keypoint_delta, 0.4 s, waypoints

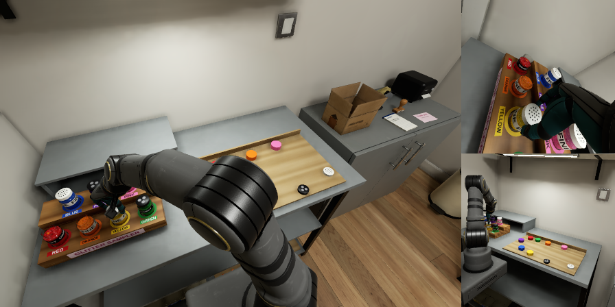R -334 536 312, 0 100 0, -97 0 24, 28, tips 13 11 104, 13 67 105, 5 37 56. Base. Camera 1484, 0 71 70, 100 0 0

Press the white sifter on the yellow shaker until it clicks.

R502484499504500499495500501t500499500i500502500m500500506 B500500500
